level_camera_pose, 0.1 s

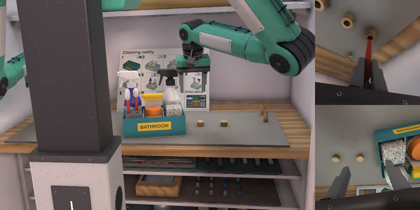R 109 305 1254, -1 96 26, -100 0 -2, 64. L -500 368 1489, -13 90 41, -95 0 -30, 11. Base. Camera 1287, -1 28 96, 100 5 0
R527576564499596526400500498064 L375592622487590541405500470011 B500500500

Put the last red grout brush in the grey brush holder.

L379583619487590541405500470009
